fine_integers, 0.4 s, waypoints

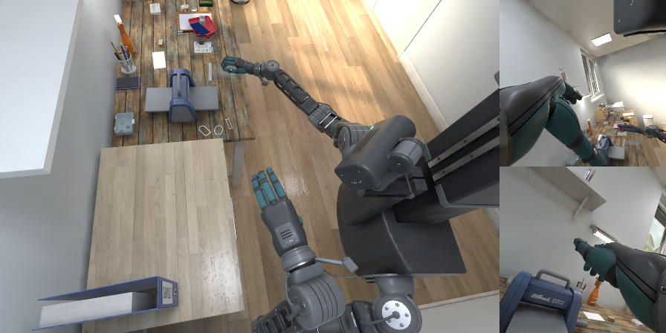R 482 -772 978, 78 6 -62, 62 -18 76, 0, tips 65 96 80, 23 80 105, 5 84 111, -13 78 106. L 343 4 1393, 3 -78 -63, -51 53 -68, 96, tips 15 12 123, 21 -106 124, 4 -106 125, -13 -107 122. Base. Camera 453 214 1935, -8 -45 -89, -100 1 8
48197,-77165,97770,18524,15938,9459,0,6453,9568,7951,2343,8044,10511,471,8413,11087,-1323,7820,10566,34337,443,139336,7180,-25687,12386,9600,1505,1197,12309,2110,-10564,12424,398,-10617,12530,-1254,-10690,12154,0,0,0

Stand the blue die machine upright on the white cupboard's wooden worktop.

48533,-77021,97830,18513,15925,9487,0,6452,9566,7952,2347,8072,10578,468,8385,11082,-1328,7852,10628,34545,461,139435,7143,-25762,12436,9600,1501,1195,12310,2112,-10562,12425,398,-10616,12531,-1257,-10690,12154,8075,1258,-17
